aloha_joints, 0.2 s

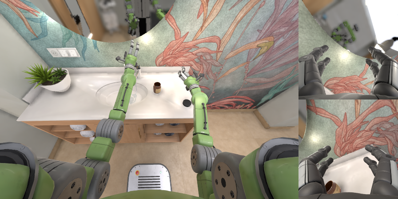R joints 14 -34 96 30 80 -17 44, 701 -284 249, 100 1 -3, 0 -91 -41, 86, tips 18 -51 146, 18 51 147, -18 51 147, -18 -51 147. L joints -9 9 59 32 47 11 94, 820 110 363, 96 -3 28, -25 -53 81, 99, tips 18 58 146, 18 -57 147, -18 -57 147, -18 57 146. Torso joints 786. Camera 108 -2 724, 60 -1 -80, -2 -100 0
[-0.161, 0.157, 1.029, 0.562, 0.820, 0.194, 1.632, 0.79, 0.018, 0.058, 0.146, 0.018, -0.057, 0.147, -0.018, -0.057, 0.147, -0.018, 0.057, 0.146, 0.239, -0.588, 1.668, 0.526, 1.389, -0.303, 0.761, 0.68, 0.018, -0.051, 0.146, 0.018, 0.051, 0.147, -0.018, 0.051, 0.147, -0.018, -0.051, 0.147, 0.786]

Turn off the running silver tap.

[-0.142, 0.230, 0.993, 0.536, 0.715, -0.033, 1.660, 0.79, 0.018, 0.058, 0.147, 0.018, -0.057, 0.147, -0.018, -0.057, 0.147, -0.018, 0.057, 0.147, 0.287, -0.542, 1.685, 0.462, 1.253, -0.536, 0.774, 0.68, 0.018, -0.051, 0.147, 0.018, 0.051, 0.147, -0.018, 0.051, 0.147, -0.018, -0.051, 0.147, 0.786]
